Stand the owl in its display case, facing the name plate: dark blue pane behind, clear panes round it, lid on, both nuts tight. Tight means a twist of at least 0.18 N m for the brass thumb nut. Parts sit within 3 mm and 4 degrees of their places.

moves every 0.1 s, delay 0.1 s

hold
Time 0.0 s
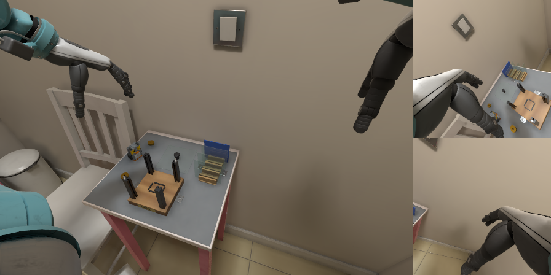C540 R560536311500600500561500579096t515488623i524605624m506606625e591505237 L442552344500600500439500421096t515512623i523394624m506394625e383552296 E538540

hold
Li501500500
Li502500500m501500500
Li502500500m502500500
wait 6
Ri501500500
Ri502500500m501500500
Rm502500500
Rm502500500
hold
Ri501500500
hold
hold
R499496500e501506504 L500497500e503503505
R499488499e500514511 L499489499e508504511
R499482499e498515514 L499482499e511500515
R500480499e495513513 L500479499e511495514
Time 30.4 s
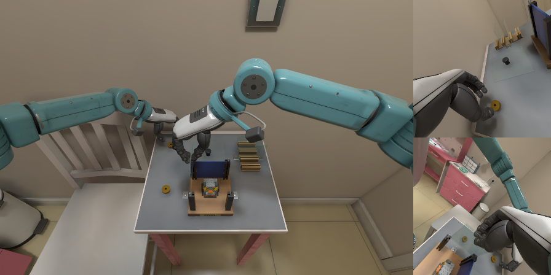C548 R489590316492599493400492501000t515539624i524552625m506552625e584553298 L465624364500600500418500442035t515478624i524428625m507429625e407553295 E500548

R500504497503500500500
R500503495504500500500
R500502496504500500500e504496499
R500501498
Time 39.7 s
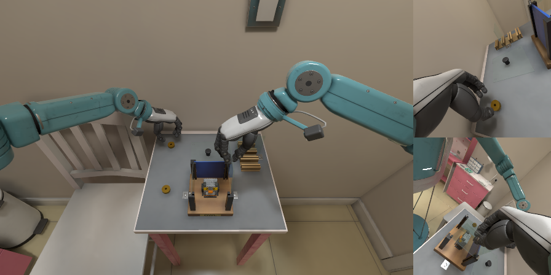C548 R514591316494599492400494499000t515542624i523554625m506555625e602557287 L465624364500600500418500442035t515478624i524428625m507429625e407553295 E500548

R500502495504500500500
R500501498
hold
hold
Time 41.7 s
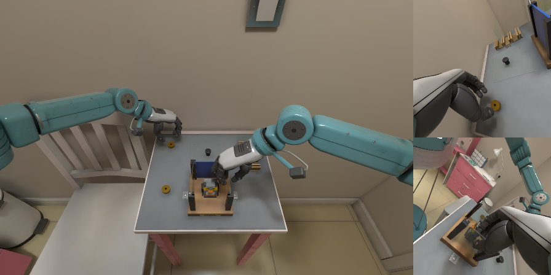C548 R514611313494600499400494499013t515533625i524561625m506561625e604565283 L465625364500600500418500442035t515478624i524428625m507429625e407554295 E500548

R503471506500506500500 L501524498
R507472512500513500500 L501522499t500498500i500501500m500502500
R512481521501523500500 L501515500t500495500i500504500m500505500
R516494529501532501500 L500508500
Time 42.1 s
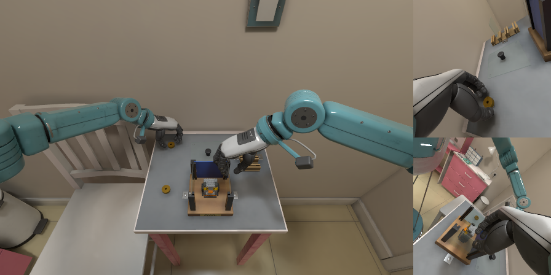C548 R516601317494600500401494512013t515533625i524561625m506561625e607560283 L466633363500600500418500442033t515477624i524429625m507430625e410560294 E500548

R519502535500539501500 Lt500496500i500504500m500505500
R521505538500543500500 Lt500496500i500504500m500505500
R522505540501545500500 Lt500496500i500504500m500505500
R522505540501545500500 Lt500501500i500504500m500501500
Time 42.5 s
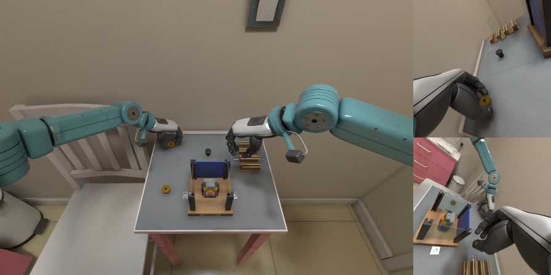C548 R525601332495600504423494563013t515533625i524561625m506561625e609561280 L466634363500600500418500442023t515473624i524434625m507435626e410560294 E500548

R521506540501545500500 Li500504501m500499500
R521506540501544500500e482509512 Li500504500
R518508535501539500500e481508512 Li500505500
R515512528501531500500e481508511 Lt501497499i499502499m500502499
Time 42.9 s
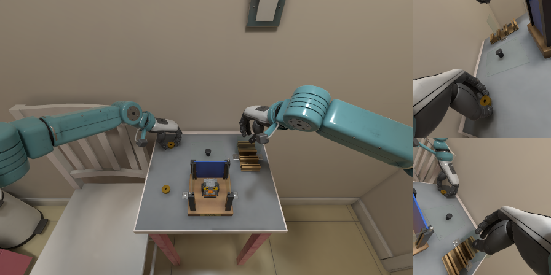C548 R534604350498600507481493598013t515533625i524561625m506561625e603565284 L466634363500600500418500442023t515475624i524439626m507435626e410560294 E500548

R509514517501520500500 Lt501492499i499502499m500504499
R504513508501510499500 Lt501488497i499504498m500506498
R501509502
Lt501491498m499504499
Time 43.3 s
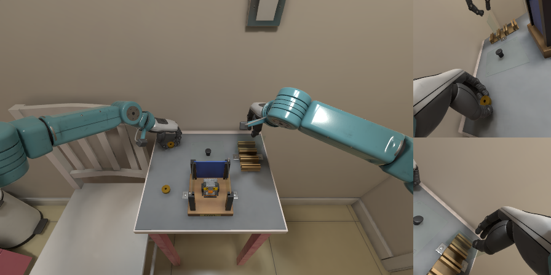C548 R537609355500600508500492600013t515533625i524561625m506561625e599568286 L466634363500600500418500442019t515472624i524438625m507437625e410560294 E500548

R500502500500500500500 Li499505499
hold
Lm500504498
hold
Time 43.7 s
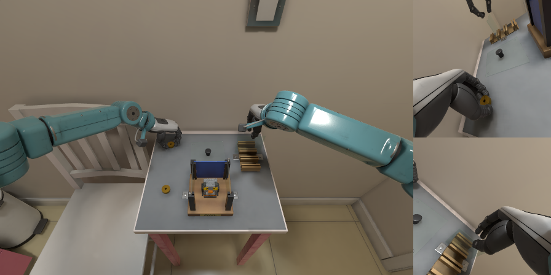C548 R537609355500600508500492600013t515533625i524561625m506561625e599568286 L466634363500600500418500442019t515472624i524438626m506437625e410560294 E500548

hold
R499508500
R499516500t500504500i500497500m500498500
R499518500t500506500i500495500m500496500
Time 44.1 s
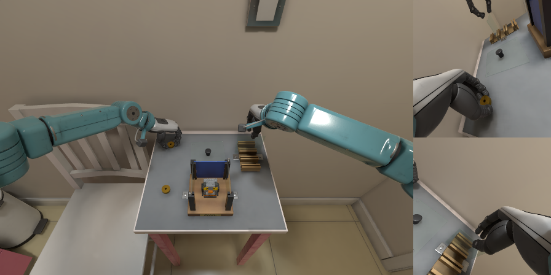C548 R537612355500600508500492600012t515534625i524560626m506560625e598569285 L466634363500600500418500442019t515472624i524439626m506437625e410560294 E500548

R500514500i500494500m500496500
R500508500t500506500i500494500m500496500
Rt500505500i500494500m500496500
Rt500500499i500498499m500495500
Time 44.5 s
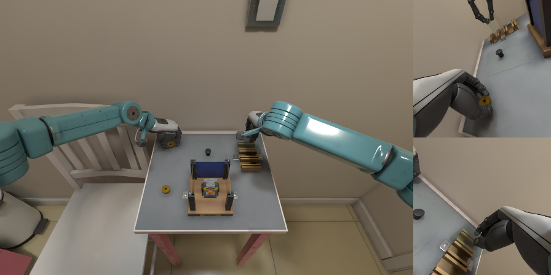C548 R537616355500600509500491600001t515539625i524555626m506556625e598571285 L466634363500600500418500442019t515472624i524439626m506437625e410560294 E500548

Rt500500499m500498500
Rt501511496i498494498m500498498
Rt502520494i498491498m500496497
Rt502524491i497488496m499492496
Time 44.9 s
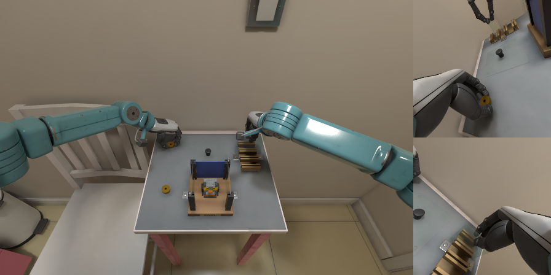C548 R537616355500600508500492600000t515541624i524554626m506554625e598571285 L466634363500600500418500442019t515472624i524439626m506437625e410560294 E500548

Rm499491495
Ri496487494 Lt500492499
R500495500 L500493499
R500484500 L498482497
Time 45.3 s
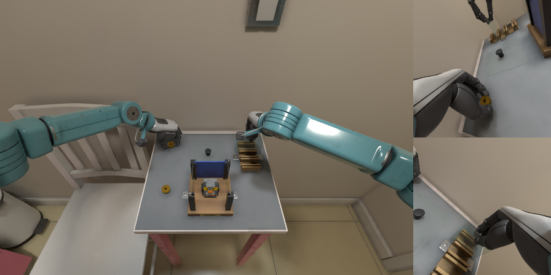C548 R537616355500600508500492600000t515541624i524553626m506554625e598571285 L466633363500600500418500442020t514473625i524439625m506437625e409559294 E500548

R500469500 L494471493e483478498
R500456500 L488465487
R499448499e503475510 L484462481t501490498
R499446497 L481464477t501489497
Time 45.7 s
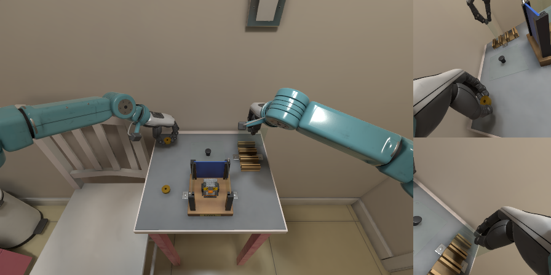C548 R537602355500600509500491600000t515541624i524553626m506554625e599564288 L462622359500600501418500442020t514473625i524439625m506437625e399549291 E500548

R495452491 L479465477t501488496i499505498m500505498
R488464481500500501500 L479466477i499506498
R480477469 L482470479
R474488458500500502500 L486478484t501489497e484486486
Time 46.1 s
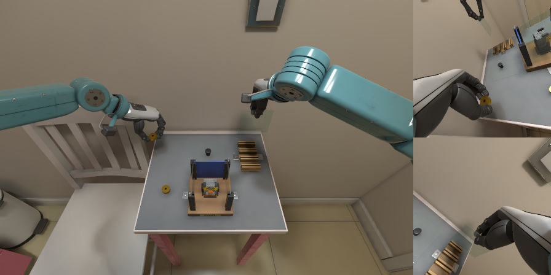C548 R532583347499600509500491600000t515541624i524553626m506554625e598558291 L453606348500600501418501442019t514472624i524439625m506437625e387542283 E500548

R470495452500500502500 L491486490
R469498449500500502500e482504508 Lt501491498i499505499
R468497448500500502500e479495512 Lt501492499i499504499m500504499
R467496448500500502500e477480517
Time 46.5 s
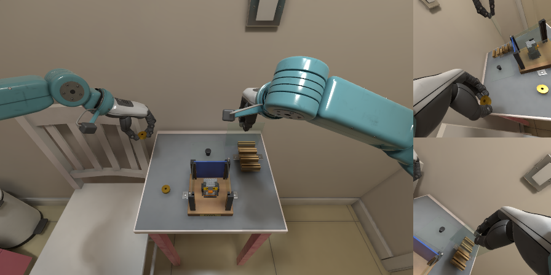C548 R519581326496599510501490599000t515541624i524553626m506554625e591558294 L451602346500600500418500442019t514472624i524439626m506437625e384539280 E500548

R468497449499500502500e472471519
R469498451499500502500e468468519
R474503458499500502500e466471514
R480510468e472478510
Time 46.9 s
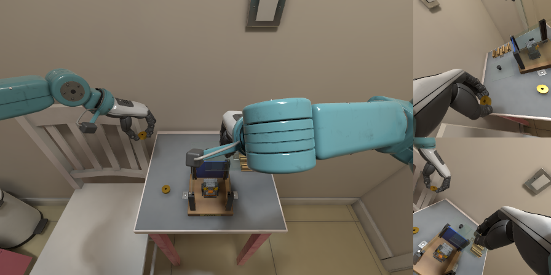C548 R506581306493599510501490599000t515541624i524553626m506554625e578546301 L451603346500600500418500442020t514472625i524439626m506437625e384539280 E500548

R488514480500500501500e481485505
R495513491e492491502
R499508498e499493501
R500504500e501493501
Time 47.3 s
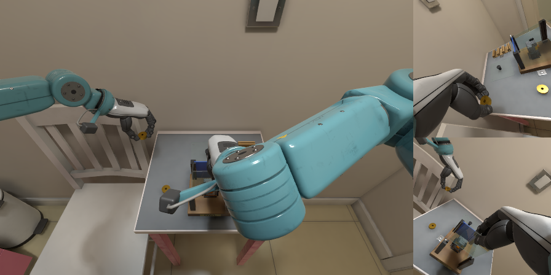C548 R503586301492599510501490599000t515541624i524553626m506554625e573542303 L451603346500600500418500442020t514472625i524439626m506437625e384539280 E500548

R500502501499500500500e500492500
Re501491500
R500501500e500491500
Re499491500
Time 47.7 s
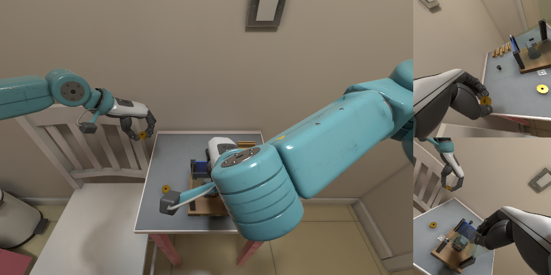C548 R503586301492599510501490600000t515541624i524553626m506554625e573538303 L451602346500600500418500442020t514472625i524439626m506437625e384539280 E500548

hold
hold
hold
hold
R500500500500501501500e498496499
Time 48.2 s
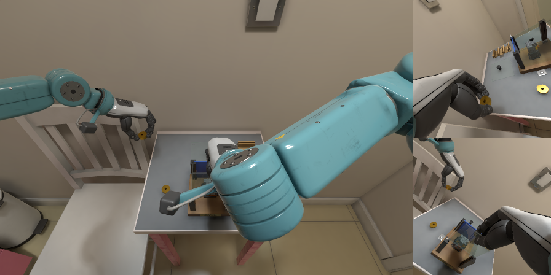C548 R503586301492599510501490600000t515541624i524553626m506554625e573536303 L451602346500600500418500442020t514472625i524439626m506437625e384539280 E500548

R500500500500504502500e500494501
R500501500500505502500
R500503500e498495501
R500505500e498492500
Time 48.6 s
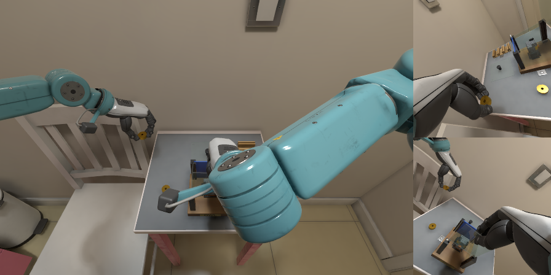C548 R503587301490599510506491599000t515541624i524553626m506554625e572535303 L451603346500600500418500442020t514472625i524439626m506437625e384539280 E500548

R500504500e499492500
R500504499e499493500
R502504500e502492500
R503503500e501493499
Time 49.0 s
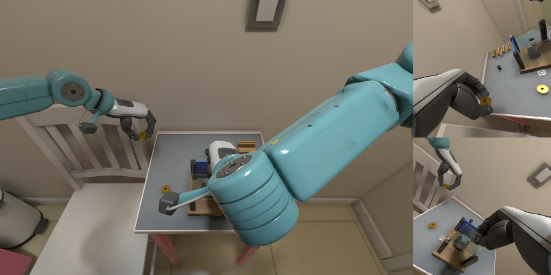C548 R503589301490599510506490599000t515541624i524553626m506554625e571532303 L451603346500600500418500442020t514472625i524439626m506437625e384539280 E500548

R502504500e502497500
R500505500
R497505500500500498500
R495504500500500496500
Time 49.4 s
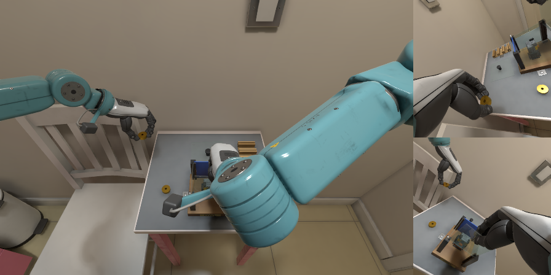C548 R503591301492599510506490599000t515541624i524553626m506555625e570531303 L451603346500600500418500442020t514472625i524439626m506437625e384539280 E500548

R495502500500500496500
hold
Rt504521491i497488495m499490495
hold
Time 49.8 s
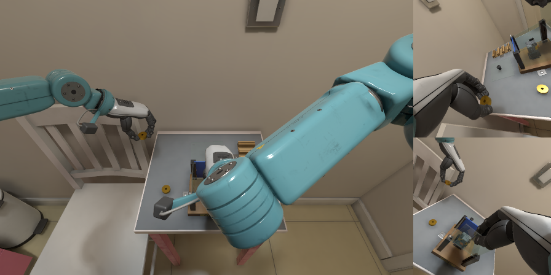C548 R502592301495599510506490599000t515541624i524553626m506554625e567531303 L451603346500600500418500442020t514472625i524439626m506437625e384539280 E500548

hold
R498512500500500498500
R497525500500500496500
R497536500e487519502
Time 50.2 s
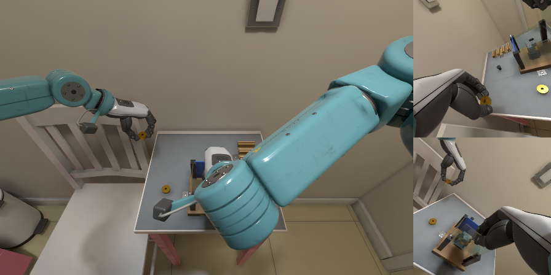C548 R502597301497599510505490599000t515541624i523553626m505554625e565534304 L451603346500600500418500442020t514472625i524439626m506437625e384539280 E500548

R499540500500500499500t503516494i498491497m500493496e491521501
R500535500t501505498i500497499m500497499
R500525500t500499500i500501500m500501500
R500514500t500499500m500501500
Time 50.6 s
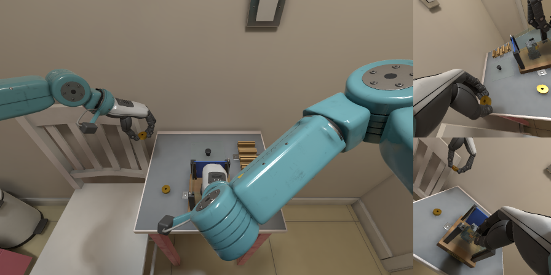C548 R502610301498600510505490599000t514540625i524554626m505555625e562542304 L451603346500600500418500442020t514472625i524439626m506437625e384539280 E500548

Rt500499500i499502500m500502500
Rt500498500i500502500m500502500
Rt500494500i500506500m500506500
Rt501494499m501505500
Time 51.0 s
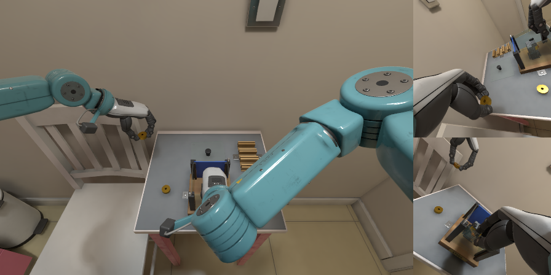C548 R502612301498599510505490599008t514536625i523558626m505560625e562543304 L451603346500600500418500442020t514472625i524439626m506437625e384539280 E500548

Ri500504499m501503500
R500498500t501498500m501500500
R500488500
R500477500t500497500i500503500m501502500
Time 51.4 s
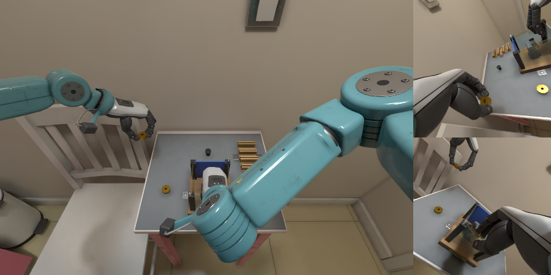C548 R502610301498599510505490599013t515532624i523561625m506561625e562542304 L451603346500600500418500442020t514472625i524439626m506437625e384539280 E500548

R500469505500502500500t500492500i500508500m500508500e504479500
R500468513499505500500i500508500e506477500
R499479528498510500500e505486499
R499494542498514500500e504498500
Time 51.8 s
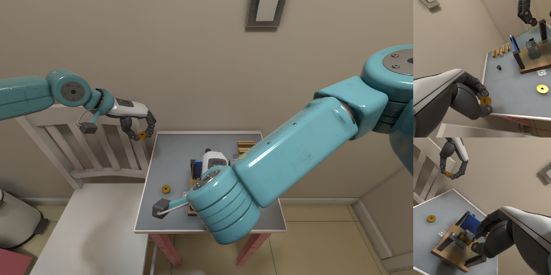C548 R502598307499600509513492599028t515525624i523569625m506568625e565535304 L451603346500600500418500442020t514472625i524439626m506437625e384539280 E500548

R499507554497518500500e499506500
R499514561497521501500e492510501
R498516564497522501500e485512501
R498517564497522501500e478515500 Lt502491498
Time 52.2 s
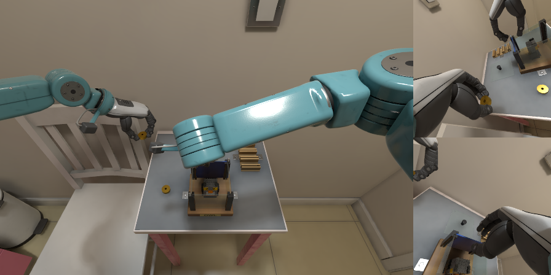C548 R501603331500600504540497591029t515525624i523569625m506569625e562538304 L451602346500600500418500442020t514472625i524439626m506437625e384539280 E500548

R499520559498521501500e472517499
R499525550499518500500
R499532534499512500500e474529495
R499535519500506500500e484535493
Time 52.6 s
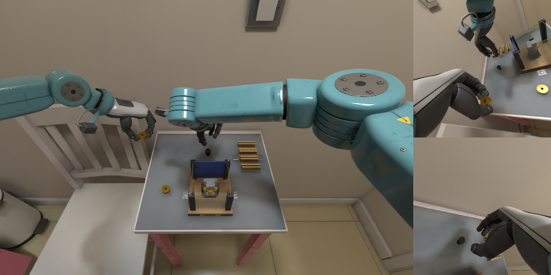C548 R501615352500600499563501577029t515525624i523569625m506569625e550547303 L451603346500600500418500442020t515473625i524438626m506437625e385539280 E500548

R500530507e492530494
R500520502e497519495
R499510500e500511497
R499505499e501508498
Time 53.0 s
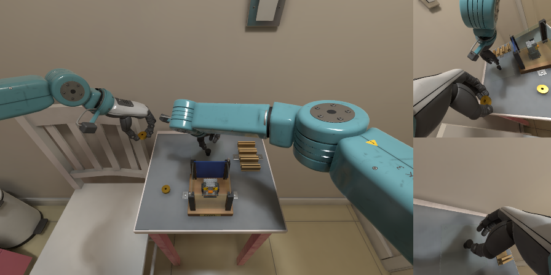C548 R501622354500600500564500577030t515525624i523569625m506569625e548556301 L451602346500600500418500442020t515472625i524438626m506437625e384539280 E500548

hold
hold
hold
R500509500e498510497
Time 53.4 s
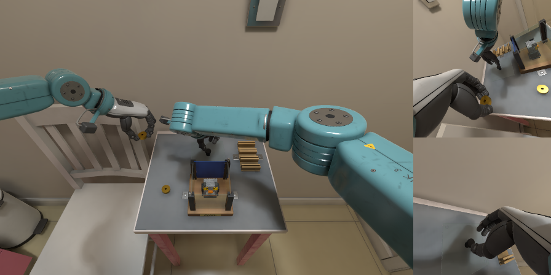C548 R501622353500600500564500577030t515525624i523569625m506569625e548557301 L451602346500600500418500442020t515473625i524438626m506437625e384539280 E500548

R499519499t500503500i500498500m500498500e497519493
R499522498t500505500i500496500m500496500e496521492
R499518499t500505500m500496500e496517493
R500511500t500505500i500496500m500496500e498511496
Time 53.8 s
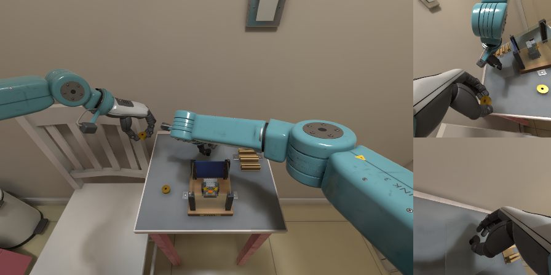C548 R500630353500600500564500577022t515529624i523566625m506566625e546565298 L451603346500600500418500442020t515472625i524438626m506437625e384539280 E500548

Rt500504500i500496500m500496500
Rt500499500i500496500m500496500
Ri500496500m500498500
Ri500496500m500501500
Ri500495500
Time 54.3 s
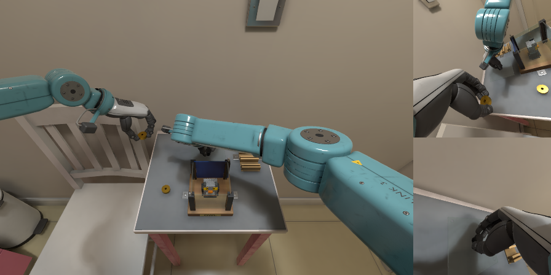C548 R500631353500600500564500577018t515528624i524560625m506563625e546566297 L451602346500600500418500442020t515472625i524438626m506437625e384539280 E500548

Rt500502500i500500499m500499500
Rt501506499i500499499m500496499
Rt501507498
R500494500i500498500 Lt500491498i500503499m500504498
R500483500t500506499i499497500m500497499
R500468500t500507499i499496499m500496499
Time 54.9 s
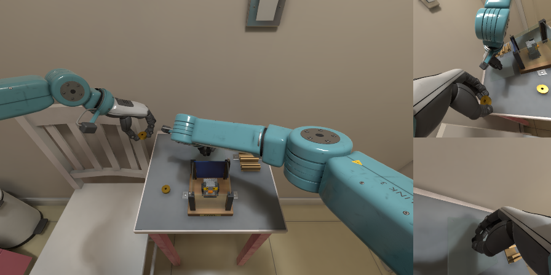C548 R500629353500600500564500577016t516531624i524561625m506562625e547564298 L451602346500600500418500442020t515472625i524438626m507437625e384539280 E500548

R500455500500501500500m500496498
R500447499500500500500t500509498i499495498m500495498
R500445498500498500500t501510497e510471508
R500452493500492500500t501511496m500495498e515474507
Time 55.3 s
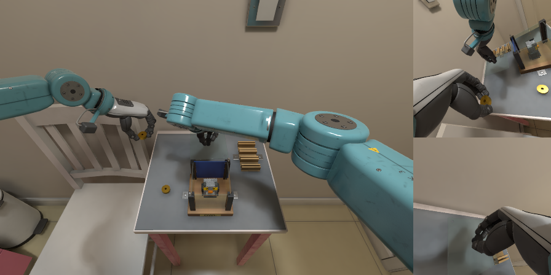C548 R500610353500600501563500577015t515531624i524559625m506561625e551555301 L451602346500600500418500442020t514472625i524438625m507437625e384539280 E500548

R501465486500485500500t501511497e523482505
R501479478499476500500e532490503
R501488471499468500500e539494501
R501493466500462500500e543496498
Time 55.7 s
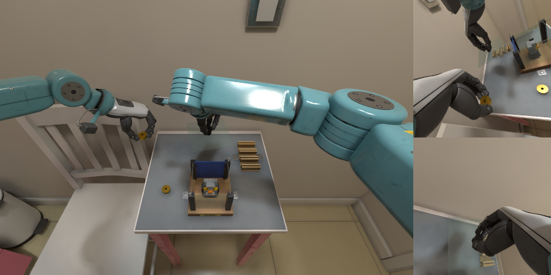C548 R501597346500600500541500591014t515531624i524560625m506561625e564550303 L451603346500600500418500442020t514472625i524438625m507437625e384539280 E500548

R501495462500459500500e544496495
R501495461500458500500
R501495462499457499500
R500495463499458499500
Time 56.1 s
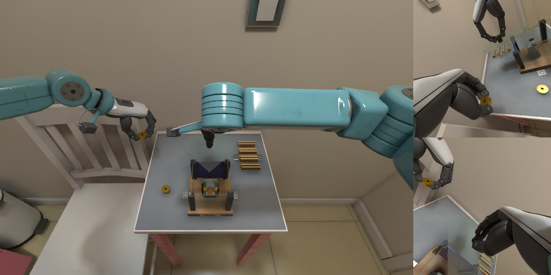C548 R501594328500600501475499597014t515531624i524560625m506561625e581548300 L451602346500600500418500442020t514472625i524438625m507437625e384539280 E500548

R500495465499461500500e531495489
R500500470499466501500e526496490
R500507477499474501500
R500511486500484500500 L500500500
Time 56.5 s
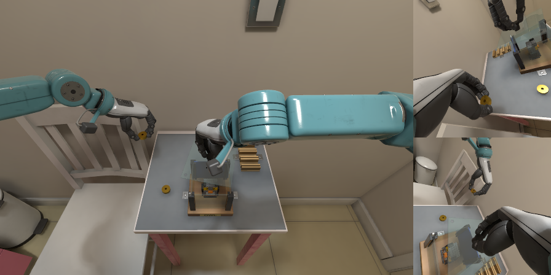C548 R501594317500600501435499576014t515531624i524560625m506561625e592547296 L451603346500600500418500442020t514472625i524438625m507437625e384539280 E500548

R500511493500492500500
R500508498
R500505500
R500503501499500500500
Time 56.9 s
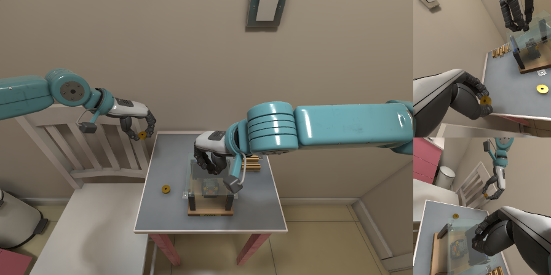C548 R501598314500600501428499569014t515531624i524560625m506561625e593549295 L451602346500600500418500442020t514472625i524438625m507437625e384539280 E500548

hold
hold
hold
hold
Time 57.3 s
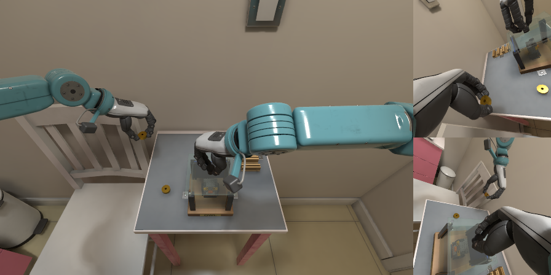C548 R501598314500600500427500569014t515531624i524560625m506561625e593549295 L451602346500600500418500442020t514472625i524438625m507437625e384539280 E500548

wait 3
R500501499
R500501498500499500500
R500503498
R500504499
R500506500 Lt502491497
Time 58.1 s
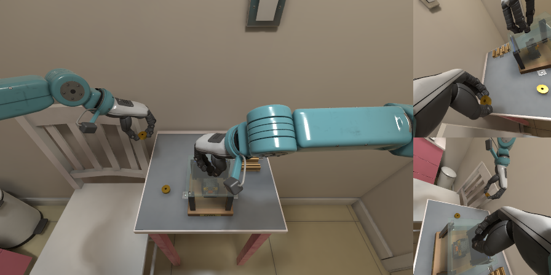C548 R501600313500600500427500568014t515531624i524560625m506561625e593550295 L451602346500600500418500442020t514472625i524438625m507437625e384539280 E500548

R500506500
R500506500
R500505500
R500505500
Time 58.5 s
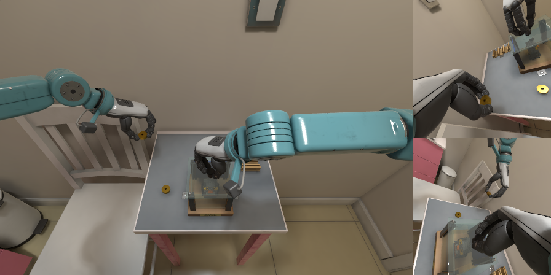C548 R501602313500600500427500568014t515531624i524560625m506561625e593552295 L451602346500600500418500442019t515472624i525438626m507437625e384539280 E500548

R500503500
R500502500
hold
R500500500
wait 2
Lt500492498i499504499
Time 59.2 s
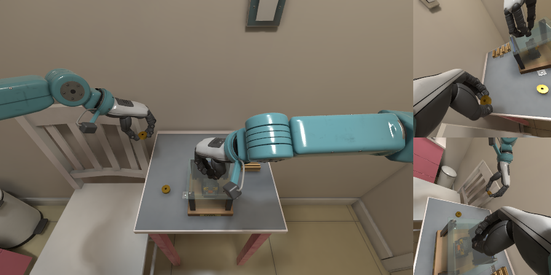C548 R501603313500600500427500568014t515531624i524560625m506561625e593552294 L451602346500600500418500442019t515472624i524438626m507437625e384539280 E500548

R500500500
hold
Rt500510497
Rt500504499i500498499m500498499 L501492500
Rt500499500i500501500m500501500 L503481499
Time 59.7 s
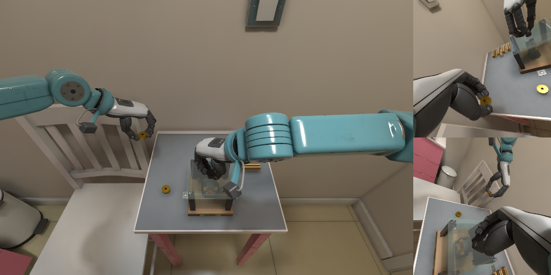C548 R501603313500600500427500568015t515530624i524560625m506561625e593552294 L451600346500600500418500442019t515472624i524438626m507437625e384539280 E500548

Rt500499500 L513476496
L525479492500499500500
R503493500500497500500i500501500m500501500 L540488488500498500500
R506484501500493500500t500498500i500503500m500503500 L551497485500498500500e520490518
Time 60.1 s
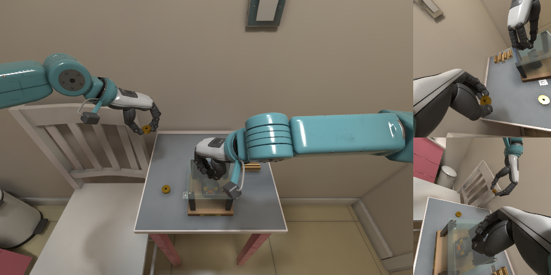C548 R502601313500600500425500566018t515529624i524562625m506563625e594552294 L463593342500600500420500441019t515472624i524438626m507437625e387535283 E500548

R515481502500485500500t500494500i500508500m500507500 L558502483500498500500e528491523
R524486504499476500500 L560504482500498500500t500491498i499505499m499505498e532495524
R531491506499469500500 L557504483500498500500t500489498i499506499m499506498e534499523
R533494506500466500500t500499500e525486483 L552504484500498499500i499506498e535500521
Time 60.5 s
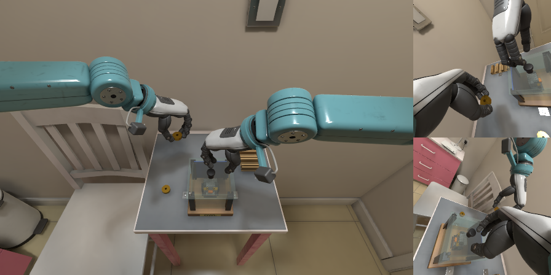C548 R511596315500600499409501541030t515524624i524569625m506569625e603545289 L485595336500600500421500439019t515472624i524438626m506437625e400532293 E500548

R534496507501464500500 L549504485500498499500m500506498
R536496507500462500500 L549504485500498500500t501492498i499504499m500504498
R538495506500460500500 L549504486500498500500i499503499
R540495506500458500500 L543507488500498499500
